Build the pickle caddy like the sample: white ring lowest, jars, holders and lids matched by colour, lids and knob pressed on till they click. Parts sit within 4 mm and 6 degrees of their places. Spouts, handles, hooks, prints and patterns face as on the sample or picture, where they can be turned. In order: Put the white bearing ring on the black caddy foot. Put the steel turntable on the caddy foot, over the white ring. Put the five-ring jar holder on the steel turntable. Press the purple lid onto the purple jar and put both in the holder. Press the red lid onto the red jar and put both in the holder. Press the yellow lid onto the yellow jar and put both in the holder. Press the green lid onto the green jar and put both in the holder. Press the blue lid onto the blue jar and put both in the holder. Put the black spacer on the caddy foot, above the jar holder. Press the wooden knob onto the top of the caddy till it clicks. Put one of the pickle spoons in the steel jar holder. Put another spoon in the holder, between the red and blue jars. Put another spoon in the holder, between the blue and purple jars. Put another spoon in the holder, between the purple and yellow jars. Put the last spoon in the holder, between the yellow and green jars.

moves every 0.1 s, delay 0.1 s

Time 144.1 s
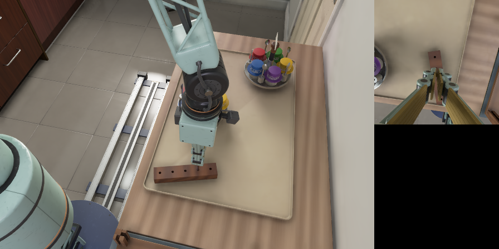C555 R512686355500600500480500402004e468493349

R499466503500501500500
R498464512500503500500
R496469524500505500500
R497476537499509501500
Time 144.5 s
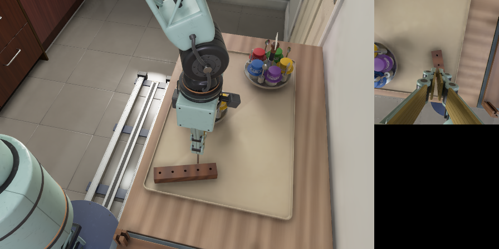C555 R511672359501600500477501403004e457485349

R498481546500513501500
R501487548501516501500
R503490546502518501500
R506492544502519500500
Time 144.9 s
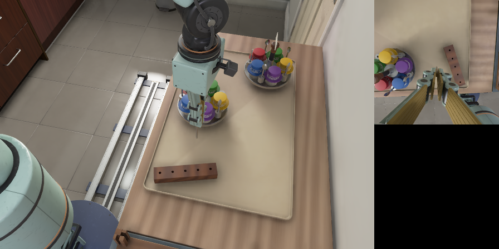C555 R511665377500600498458498409004e449482358

R508494544502519500500
R511495544502518500500
R513496544502518500500
R515497542502519500500
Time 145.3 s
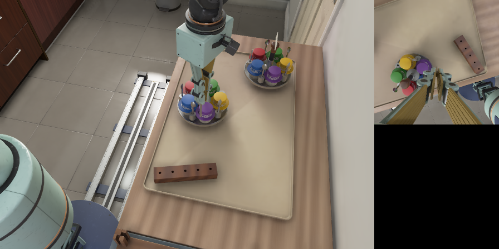C555 R515662395500600498435498424004e448483367

R519498542502519500500
R522499541502518500500
R524501541502518499500
R527505540502516499500
